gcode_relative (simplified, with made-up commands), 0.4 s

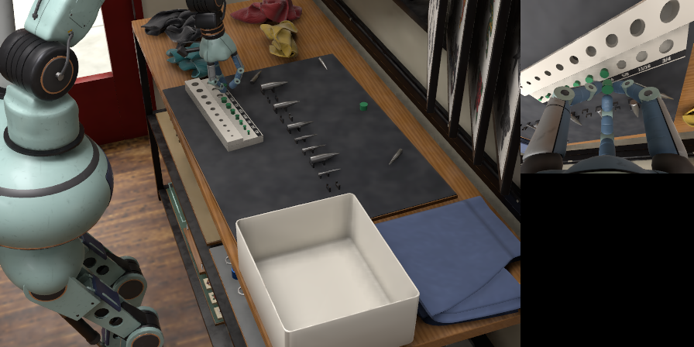R 432 237 83, 14 -6 -99, 78 63 7, 15, tips 0 -16 146, 14 9 146, -12 7 145. Base. Camera -45 -1430 1151, 25 74 -62, 94 -34 -3

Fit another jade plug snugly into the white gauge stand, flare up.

G91 G1 X-3.7 Y24.2 Z-19.2 A0.0 B0.0 C0.0 S12.1
